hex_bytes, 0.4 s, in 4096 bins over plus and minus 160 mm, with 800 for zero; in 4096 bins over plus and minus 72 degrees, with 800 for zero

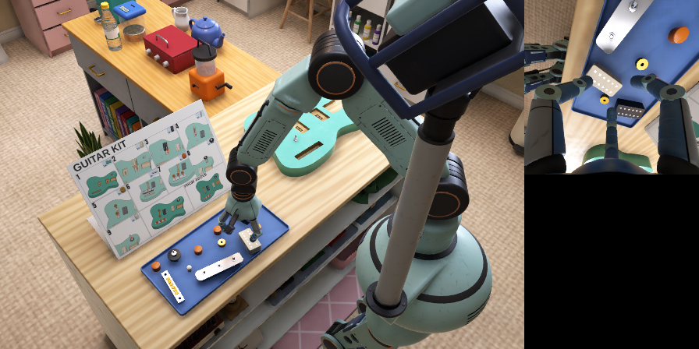R -38 1030 741, -1 100 0, -63 0 78, 62, tips 0 -39 147, 34 20 146, -34 20 146. Base. Camera 1105, 1 74 68, 100 -1 0

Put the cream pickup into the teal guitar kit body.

8078008678007FF7F98EE800800800800800800800800800800800800
